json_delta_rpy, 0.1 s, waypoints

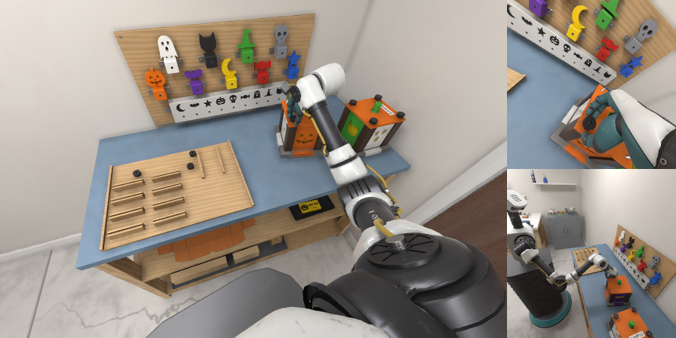R 545 -473 180, 1 4 -100, 95 -30 0, 33, tips 14 21 124, 24 69 125, 6 69 125, -10 42 58, -22 41 52. Base. Head -29 49. Camera 77 -43 641, 55 -31 -77, -48 -88 1

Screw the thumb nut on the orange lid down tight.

{"arm": {"position": {"x": 0.6, "y": 0.4, "z": 1.9}, "rotation": {"roll": 0.2, "pitch": -0.6, "yaw": 36.3}, "grip": 0.36, "thumb": {"thumb_x": 0.9, "thumb_y": 1.0, "thumb_z": 0.0}, "index": {"index_x": 0.0, "index_y": 2.7, "index_z": 0.0}, "middle": {"middle_x": 0.0, "middle_y": 3.0, "middle_z": 0.0}, "ring": {"ring_x": -0.1, "ring_y": -0.9, "ring_z": 4.4}, "little": {"little_x": 1.1, "little_y": -1.6, "little_z": 5.1}}, "base": {"forward": -0.4, "left": 0.1, "turn_left": 0.0}, "head": {"pan": -0.1, "tilt": -0.2}}
